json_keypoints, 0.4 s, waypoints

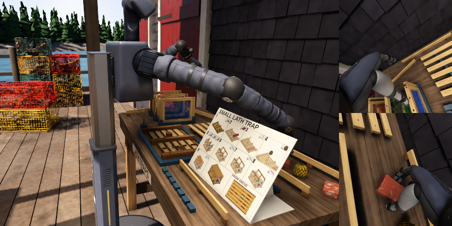R 626 -443 21, -2 -14 -99, 76 64 -10, 63, tips 15 8 124, 24 86 125, 6 86 125, -10 40 66, -22 39 60. L 542 230 332, 0 0 -100, -100 0 0, 96, tips 15 12 123, 23 -106 124, 6 -106 125, -10 -40 67, -22 -39 59. Base. Camera -300 -1198 545, 40 87 -27, 91 -41 2
{"right": {"points": [628.5, -426.7, 139.9, 594.7, -469.4, 25.2, 657.7, -416.4, 16.7], "thumb": [15.2, 7.9, 124.5], "index": [23.6, 85.7, 125.4], "middle": [6.0, 85.8, 125.1], "ring": [-9.8, 40.5, 65.8], "little": [-21.6, 39.3, 59.6]}, "left": {"points": [541.6, 229.6, 452.0, 483.5, 229.6, 332.0, 599.5, 229.6, 331.9], "thumb": [15.1, 12.3, 123.0], "index": [23.2, -105.5, 124.3], "middle": [6.1, -106.2, 125.3], "ring": [-9.8, -40.0, 66.6], "little": [-21.6, -39.3, 59.4]}, "base": [0.0, 0.0, 0.000]}

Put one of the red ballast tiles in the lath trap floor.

{"right": {"points": [628.7, -426.7, 140.1, 599.0, -466.0, 24.9, 653.8, -419.9, 17.5], "thumb": [15.2, 12.9, 124.5], "index": [23.6, 80.7, 125.4], "middle": [6.0, 80.8, 125.1], "little": [-21.4, 39.3, 59.7]}, "left": {"points": [541.6, 229.7, 451.9, 483.5, 229.7, 331.9, 599.5, 229.7, 331.9], "thumb": [15.0, 12.0, 123.1], "index": [22.6, -105.6, 124.2], "middle": [6.2, -106.2, 125.3], "ring": [-9.8, -39.9, 66.7], "little": [-21.5, -39.4, 59.4]}}
